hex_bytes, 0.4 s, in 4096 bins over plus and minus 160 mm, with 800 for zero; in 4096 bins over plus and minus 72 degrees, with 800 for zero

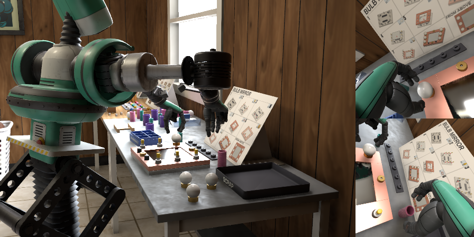R 126 319 1410, 0 100 0, 40 0 91, 55, tips 15 12 125, 24 82 125, 6 82 125, -10 40 66, -22 39 60. L -16 361 1624, 1 100 0, -88 1 -48, 41, tips 14 -17 124, 24 -73 125, 6 -72 124, -10 -43 56, -22 -42 51. Base. Camera 1222, 0 19 98, 100 1 0

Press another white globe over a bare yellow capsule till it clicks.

B9FAE68307FA8027416CF8008008008008008008008008008008008008008008004DBA345FD7FA7FA7BC5D880D8498008007A180180079480D80281486481081C856800800800
